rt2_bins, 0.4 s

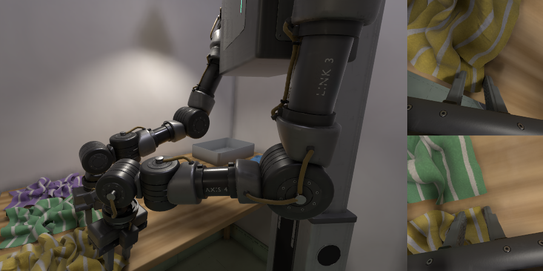R 492 -34 14, 8 -5 -100, -84 -55 -3, 32. L 396 98 15, 15 -15 -98, -67 -74 1, 31. Base. Camera 242 505 391, -9 -97 -21, -100 9 2

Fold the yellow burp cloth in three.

0 129 129 128 128 128 128 201 129 129 128 129 128 128 206 128 128 128
